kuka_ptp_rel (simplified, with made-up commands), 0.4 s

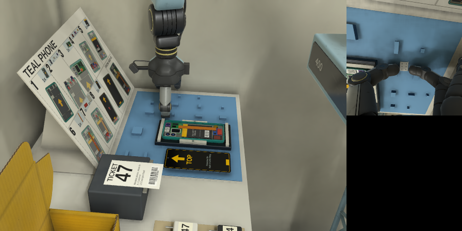R joints 29 51 -12 119 40 14 17, 471 -343 7, -1 0 -100, -5 -100 0, 20, tips 0 -23 158, 30 124 157, 0 20 160, -30 125 157. Torso joints 584. Camera 475 609 618, -2 -83 -55, -100 1 2

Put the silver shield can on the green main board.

PTP_REL {A1 0.08, A2 0.19, A3 0.17, A4 -0.04, A5 0.09, A6 -0.20, A7 -0.05}
GRIP(18.9)
SET_thumb({thumb_x 0.0, thumb_y 2.0, thumb_z 0.1})
SET_middle({middle_x 0.0, middle_y -1.6, middle_z -0.1})
